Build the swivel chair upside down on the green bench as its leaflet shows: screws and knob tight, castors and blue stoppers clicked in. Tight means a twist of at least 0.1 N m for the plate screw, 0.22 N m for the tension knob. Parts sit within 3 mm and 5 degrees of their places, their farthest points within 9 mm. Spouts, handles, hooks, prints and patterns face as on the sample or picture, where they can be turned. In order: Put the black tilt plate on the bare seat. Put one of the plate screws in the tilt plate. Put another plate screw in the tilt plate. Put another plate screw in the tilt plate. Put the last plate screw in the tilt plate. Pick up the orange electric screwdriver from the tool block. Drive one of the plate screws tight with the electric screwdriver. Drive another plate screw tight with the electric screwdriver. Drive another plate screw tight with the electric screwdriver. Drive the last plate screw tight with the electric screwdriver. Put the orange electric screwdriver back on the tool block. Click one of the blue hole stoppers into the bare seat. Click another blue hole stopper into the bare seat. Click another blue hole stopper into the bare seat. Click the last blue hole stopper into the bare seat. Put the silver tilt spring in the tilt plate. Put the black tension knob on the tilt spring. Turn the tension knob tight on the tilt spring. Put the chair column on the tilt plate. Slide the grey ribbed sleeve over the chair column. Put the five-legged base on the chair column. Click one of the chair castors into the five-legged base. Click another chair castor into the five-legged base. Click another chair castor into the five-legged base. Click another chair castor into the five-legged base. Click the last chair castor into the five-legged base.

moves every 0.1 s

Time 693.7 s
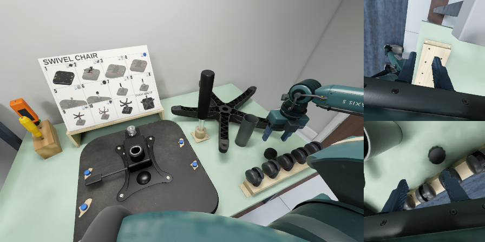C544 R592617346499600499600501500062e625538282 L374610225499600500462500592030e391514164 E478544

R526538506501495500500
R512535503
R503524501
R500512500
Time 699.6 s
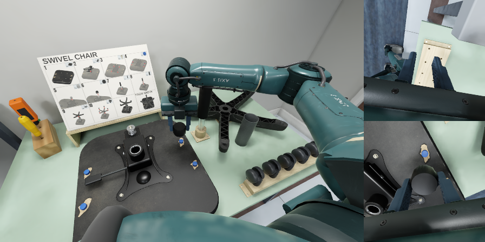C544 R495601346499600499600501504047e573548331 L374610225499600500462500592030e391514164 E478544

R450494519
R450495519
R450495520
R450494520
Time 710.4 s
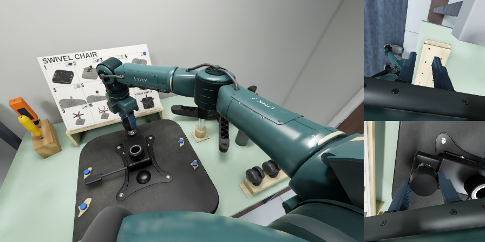C544 R449605355499600499571500430047e519547327 L374609225499600500462500592030e391514164 E478544

R501500501500556500500
R501500501500556500500
R501500501500555500500
R501500501500556500500
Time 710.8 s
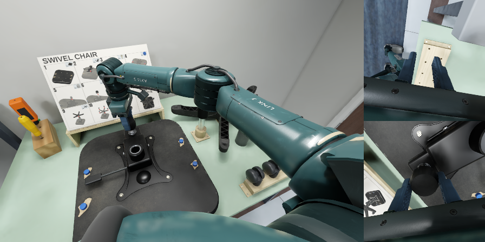C544 R449605355499600499497499400047e519548327 L374609225499600500462500592030e391514164 E478544

R501500501500556500500
R501500501500555500500
R501500501500556500500
R501500501500556500500
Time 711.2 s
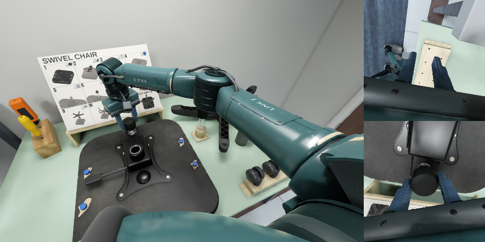C544 R449605355499600499424499435047e519548327 L374609225499600500462500592030e391514164 E478544

R501500501500556500500
R501500501500555500500
R501500501500555500500
R501500501500556500500
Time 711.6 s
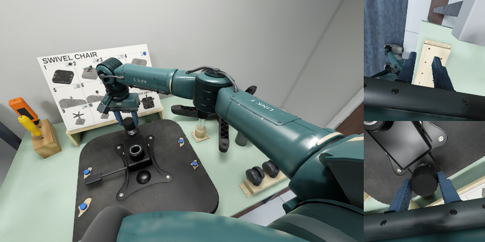C544 R449605355499600499401499512047e519549327 L374609225499600500462500592030e391514164 E478544

R501500501500556500500
R501500501500556500500
R501500501500556500500e499507499
R501500501500556500500
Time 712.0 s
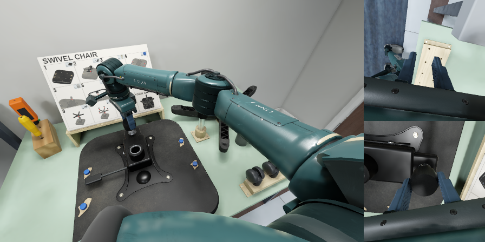C544 R449606355499600498442501581047e519551326 L374610225499600500462500592030e391514164 E478544

R501500501500556500500
R501500501500556500500
R501500501500547500500
R501500501500525500500
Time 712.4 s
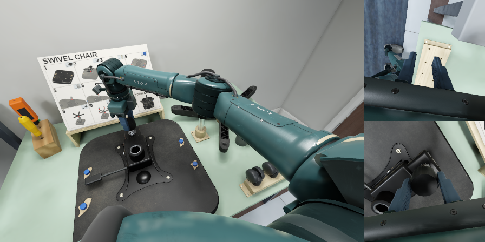C544 R449606355499600498510502599047e519552326 L374610225499600500462500592030e391514164 E478544

hold
R501500501500501500500
hold
hold
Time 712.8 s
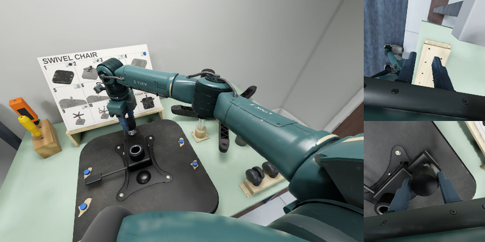C544 R449606355499600498513502599047e519552326 L374610225499600500462500592030e391514164 E478544

R501500501500500500510
R501500501500500500508
hold
hold
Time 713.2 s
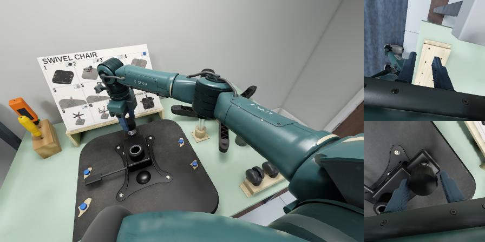C544 R449606355499600498513502599055e519552326 L374610225499600500462500592030e391514164 E478544

R500500499500491500500
R500500500500470500500
R500500500500452500500
R500500500500445500500
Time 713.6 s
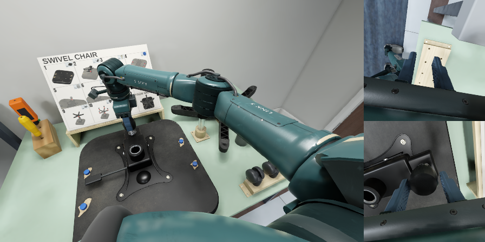C544 R449606355499600498464501593055e519552326 L374610225499600500462500592030e391514164 E478544

R500500500500444500500
R500500500500445500500
R500500500500445500500
R500500500500445500500
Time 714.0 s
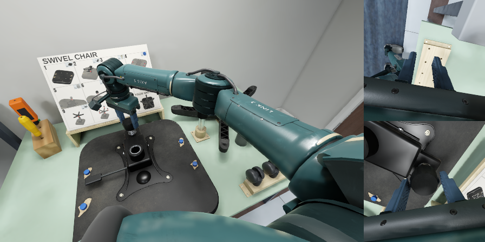C544 R449606355499600499407500536055e519550326 L374610225499600500462500592030e391514164 E478544

R500500500500445500500
R500500500500444500500
R500500500500445500500
R500500500500445500500
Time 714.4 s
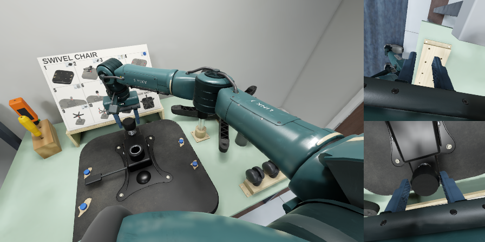C544 R449606355500600499410499456055e519549326 L374610225499600500462500592030e391514164 E478544

R500500500500445500500
R500499500499444500500
R500500500499444500500
R500500500500445500500
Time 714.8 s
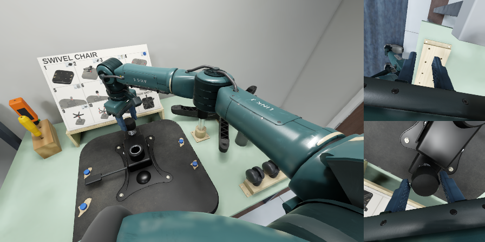C544 R449606355500600498472498404055e519548326 L374610225499600500462500592030e391514164 E478544

R500500500500445501500
R500500500500444501500
R500500501500444500500
R500500500500445500500
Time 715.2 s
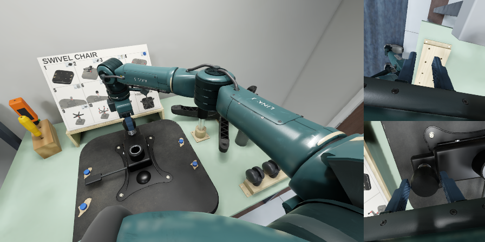C544 R449606355499600499552499415055e519548327 L374610225499600500462500592030e391514164 E478544

R500500500500445500500
R500500500500445500500
R500500500500445500500
R500500500500444500500
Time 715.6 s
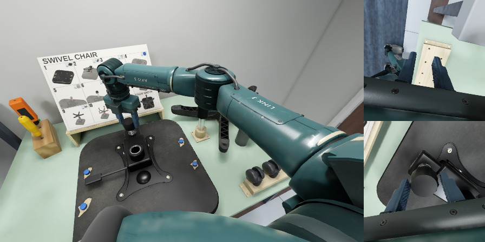C544 R449606355499600499598501481055e519547327 L374610225499600500462500592030e391514164 E478544

R500500500500445500500
R500500500500445500500
R500500500500444500500
R500500500500445500500
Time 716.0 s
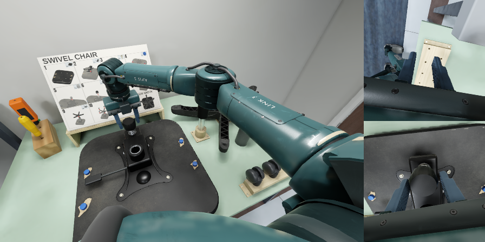C544 R449606355499600499580502559055e519546327 L374610225499600500462500592030e391514164 E478544

R500500500500453500500
R500500500500475500500
R500500500500492500500
hold
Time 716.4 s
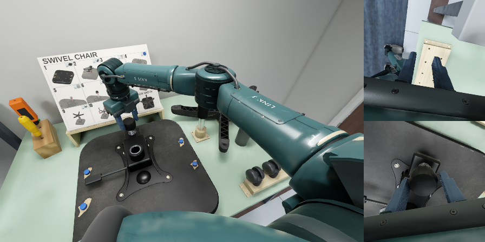C544 R449606355499600499557502582055e519546327 L374610225499600500462500592030e391514164 E478544

R500500500500500500460
R500500500500501500460
R500500500500501500460
R500500501500500500490
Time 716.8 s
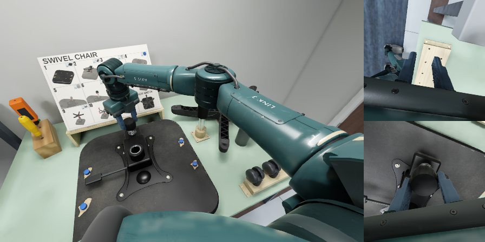C544 R449606355499600498557502582046e519546327 L374610225499600500462500592030e391514164 E478544

R500500501500509499490
R500500501500530499490
R501500501500548500500
R501500502500555500500
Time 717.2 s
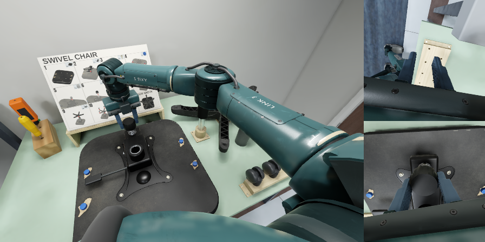C544 R449606355499600498589502545046e519546327 L374610225499600500462500592030e391514164 E478544

R501500502500556499500
R501500502500556499500
R501500502500556499500e499503499
R501500502500556499500
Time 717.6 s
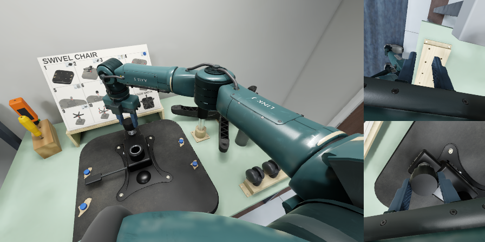C544 R449606355499600498594501466046e519547327 L374610225499600500462500592030e391514164 E478544

R501500502500557499500
R501500502500557499500
R501500501500556499500
R501500501500556499500
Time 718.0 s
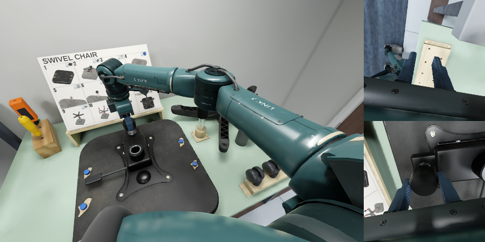C544 R449606355499600499538499408046e519548327 L374610225499600500462500592030e391514164 E478544

R502500501500557499500
R502500501499556499500
R501500501499556499500
R501500501499556499500
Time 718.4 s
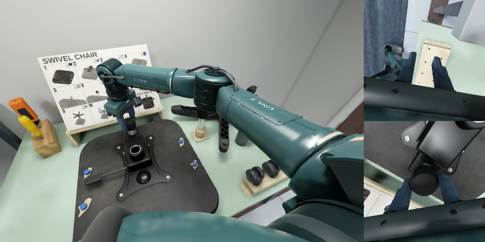C544 R449606355499600499457499410046e519548327 L374610225499600500462500592030e391514164 E478544

R501500501499556500500
R501500501500556500500
R501500501499556500500
R501500501499556500500e499505499
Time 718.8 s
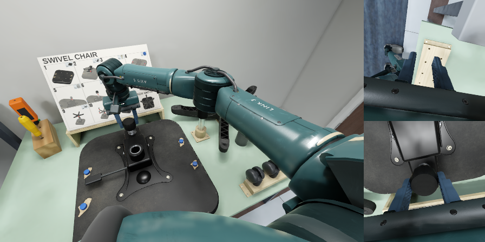C544 R449606355499600499404499471046e519548327 L374610225499600500462500592030e391514164 E478544

R501500500500556500500
R501500500500556500500
R501500500500555500500
R501500500500555500500
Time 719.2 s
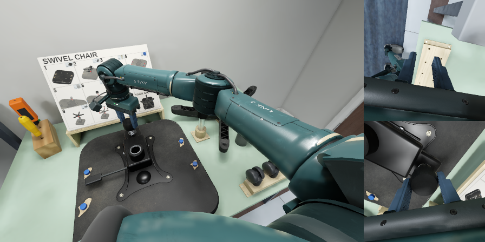C544 R449606355499600499414500551046e519550326 L374610225499600500462500592030e391514164 E478544

R501500500500556500500
R501500501500556500500
R500500501500556500500
R500500501500555500500
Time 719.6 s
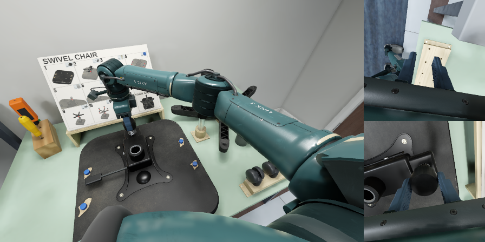C544 R449606355499600498479501598046e518551326 L374610225499600500462500592030e391514164 E478544

R500500501500546500500
R500500501500526500500
hold
hold
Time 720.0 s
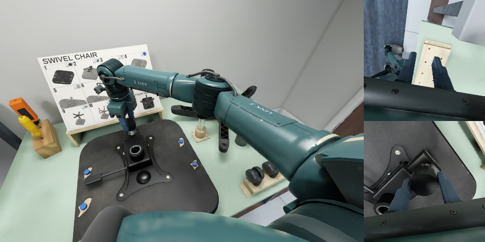C544 R449606355499600498513502599046e519552326 L374610225499600500462500592030e391514164 E478544

R500500500500500500500
hold
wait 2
R500500500500500500510
R500500500500500500509
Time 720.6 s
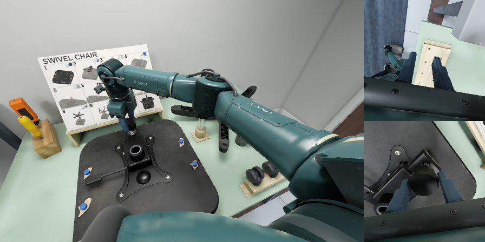C544 R449606355499600499513502599055e519552326 L374610225499600500462500592030e391514164 E478544

hold
hold
R500500500500499500500
R500500500500485500500
R500500501500463500500
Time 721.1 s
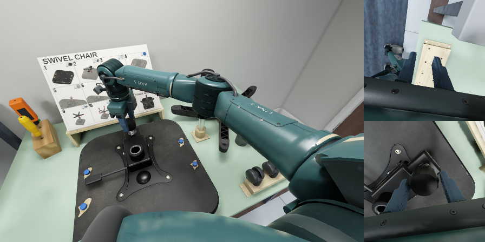C544 R449606355499600498504502600055e519552326 L374610225499600500462500592030e391514164 E478544

R500500501500449500500
R500500500500445500500
R500500500500445500500
R500500500500445500500
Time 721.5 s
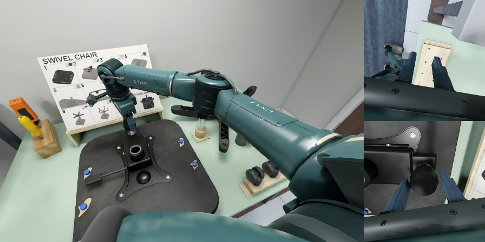C544 R449606355499600499432501573055e519550326 L374610225499600500462500592030e391514164 E478544

R500500500500445500500
R500500500500445500500
R500500500500444500500
R500500500500444500500
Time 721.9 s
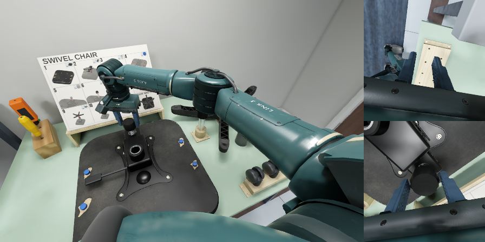C544 R449606355500600499400500500055e519549326 L374610225499600500462500592030e391514164 E478544

R500499500500444500500
R500500500499445500500
R500500500499445500500
R500500500500444500500
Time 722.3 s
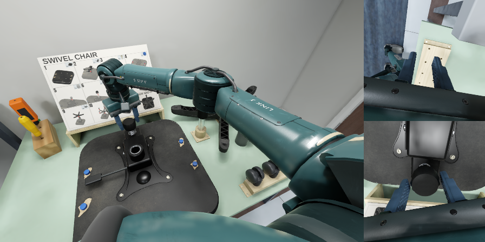C544 R449606355500600498433499426055e518548326 L374610225499600500462500592030e391514164 E478544

R500500500500444501500
R500500500500445501500
R500500500500445500500
R500500500500444500500
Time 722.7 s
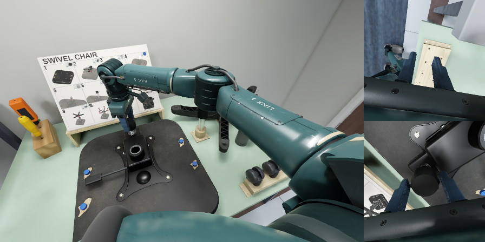C544 R449606355499600499509499400055e519548327 L374610225499600500462500592030e391514164 E478544

R500500500500445500500
R500500501500445500500
R500500501500445500500
R500500500500444500500
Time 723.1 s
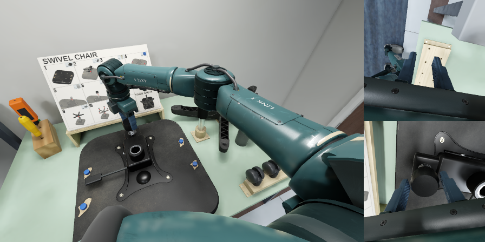C544 R449606355499600499580500439055e519547327 L374610225499600500462500592030e391514164 E478544

R500500500500445500500
R500500500500445500500
R500500500500445500500
R500500500500444500500
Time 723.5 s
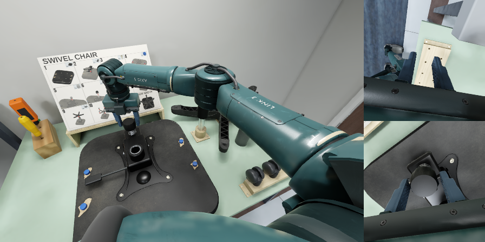C544 R449606355499600499598501517055e519547327 L374610225499600500462500592030e391514164 E478544

R500500500500444500500
R500500500500445500500
R500500500500459500500
R500500500500481500500
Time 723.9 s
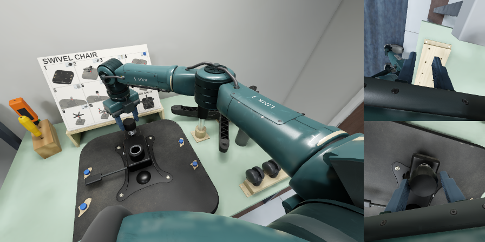C544 R449606355499600499560502580055e519546327 L374610225499600500462500592030e391514164 E478544

hold
R500500500500500499460
R500500500500500499460
R500500500500500500460
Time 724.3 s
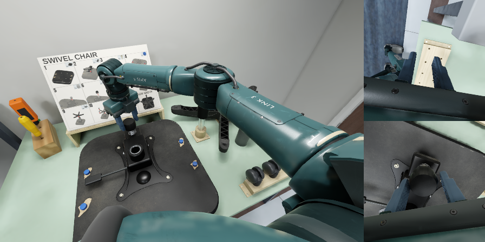C544 R449606355500600499557501582055e519546327 L374610225499600500462500592030e391514164 E478544

hold
hold
hold
R500500500500500500460
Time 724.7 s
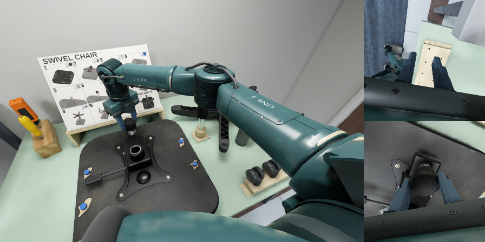C544 R449606355499600499557502582047e519546327 L374610225499600500462500592030e391514164 E478544

R501500501500500500490
R501500501500501500490
R501500501500515500490
R501500501500537500500
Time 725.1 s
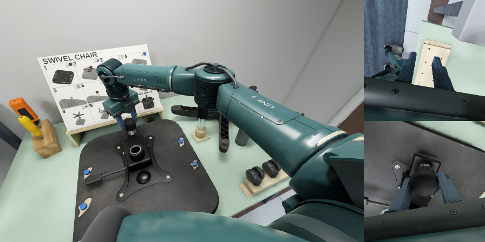C544 R449606355499600499563502577046e519546327 L374610225499600500462500592030e391514164 E478544

R501500501500551500500
R501500501500555500500
R501500501500556500500
R501500501500556500500
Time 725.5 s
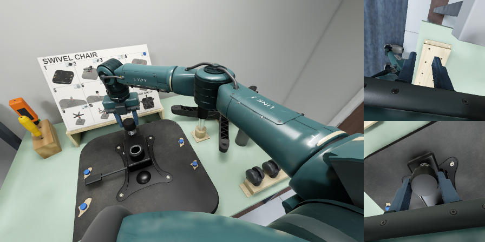C544 R449606355499600499599501510046e519546327 L374610225499600500462500592030e391514164 E478544

R501500501500556500500
R501500501500556500500e500505500
R501500501500556500500
R501500501500555500500
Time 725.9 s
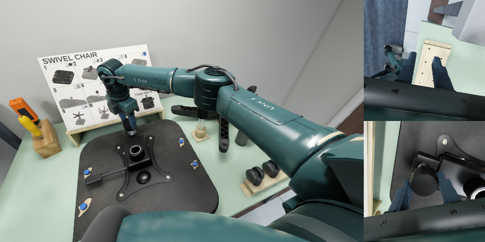C544 R449606355499600499574500433046e519548327 L374610225499600500462500592030e391514164 E478544

R501500501500555500500
R501500501500555499500
R501500501500556499500
R501500501500556500500
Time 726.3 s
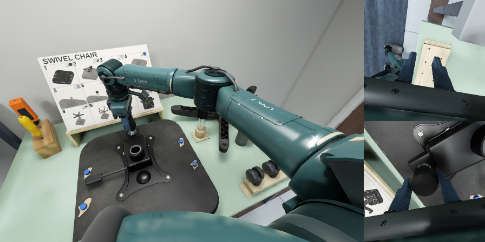C544 R449606355499600499501499400046e519548327 L374610225499600500462500592030e391514164 E478544

R501500501500555500500
R501500501500555500500
R501500501500556500500
R501500501500556500500
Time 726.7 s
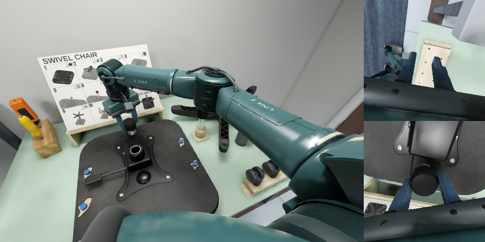C544 R449606355499600499427499432046e519549327 L374610225499600500462500592030e391514164 E478544

R501500501500555500500
R501500501500555500500
R501500501500556500500
R501500501500556500500
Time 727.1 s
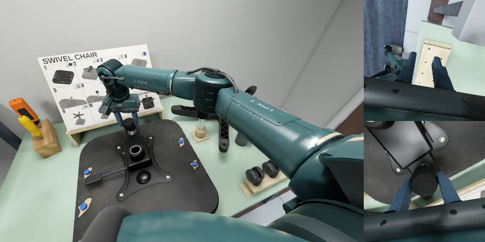C544 R449606355499600499400499507046e519549326 L374610225499600500462500592030e391514164 E478544

R501500501500556500500
R501500501500556500500
R501500501500555500500
R501500501500555500500
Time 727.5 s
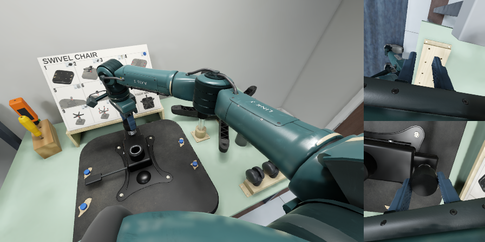C544 R449606355499600499438501579046e519550326 L374610225499600500462500592030e391514164 E478544

R501500501500556500500
R501500501500556500500
R501500501500541500500
R501500501500519500500
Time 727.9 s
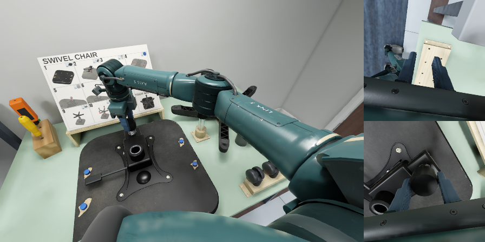C544 R449606355499600499508501600046e519551326 L374610225499600500462500592030e391514164 E478544

hold
hold
R501500501500500500510
R501500501500500500509
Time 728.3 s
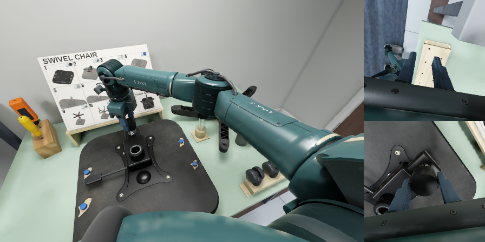C544 R449606355499600499512501599046e519551326 L374610225499600500462500592030e391514164 E478544

hold
hold
R499500499500494500500
R500500500500474500500
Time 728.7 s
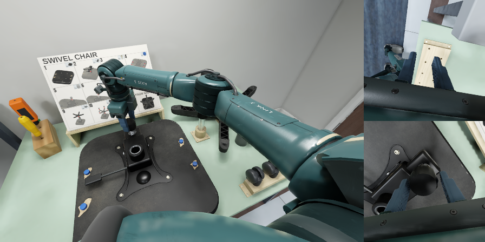C544 R449607355499600499509501600055e519551326 L374610225499600500462500592030e391514164 E478544

R500500500500454500500
R500500500500446500500
R500500500500445500500
R500500500499444500500
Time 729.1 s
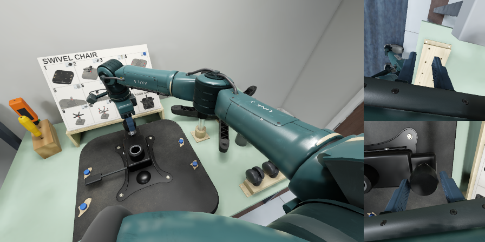C544 R449607355499600499439501580055e519550326 L374610225499600500462500592030e391514164 E478544

R500500500499444500500
R500500500500444500500
R500500500500445500500
R500500500500445500500
